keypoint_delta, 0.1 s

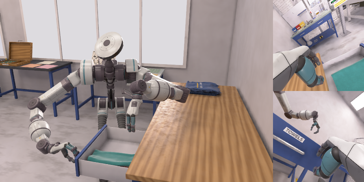R -413 894 1297, 74 57 -35, 52 -82 -25, 43, tips 21 26 153, 30 90 154, 6 89 154. L -28 640 1249, 0 100 1, 14 -1 99, 43, tips 21 -26 153, 30 -89 154, 6 -89 155. Base. Camera 1587, 0 31 95, 100 0 0

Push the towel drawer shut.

R501502499497503501502496499t500499500i500500500 L500500500499499496501499505t500500500i500499500m500500499 B500500500
